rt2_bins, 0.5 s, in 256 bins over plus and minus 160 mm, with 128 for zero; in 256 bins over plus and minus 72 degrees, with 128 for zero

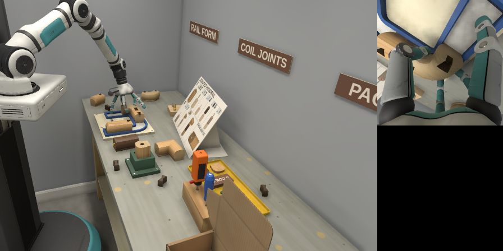R 391 496 831, 24 -13 -96, 3 99 -12, 69, tips 0 -44 146, 96 -31 142, 24 33 146, -23 34 146, -96 -31 142. Base. Camera 639 -1047 1520, 6 89 -45, 100 -3 7

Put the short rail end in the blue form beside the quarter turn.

0 126 129 135 128 128 128 124 128 129 128 136 125 121 128 128 128 128 128 128 121 125 122 128 128 128
